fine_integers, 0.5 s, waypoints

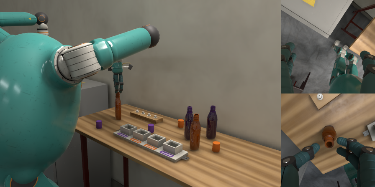R 461 52 168, 0 0 -100, -48 -88 0, 34, tips 0 -26 146, 12 25 147, -12 25 146. L 258 429 296, -1 0 -100, 49 -87 -1, 126, tips 0 75 145, 12 -74 147, -12 -74 147. Base. Camera -402 -961 501, 69 67 -26, 70 -72 0
46099,5226,16767,-30396,7777,14,3364,0,-2573,14551,1151,2511,14675,-1152,2490,14633,25817,42942,29636,-30344,-8021,132,12610,0,7514,14544,1152,-7403,14656,-1151,-7403,14656,0,0,0

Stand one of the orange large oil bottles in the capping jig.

46082,5231,14421,-30416,7766,11,1719,0,-1644,14549,1151,1580,14676,-1151,1752,14632,25810,42942,29650,-30345,-8021,128,12610,0,7514,14544,1152,-7403,14656,-1151,-7403,14656,-6,-8,0
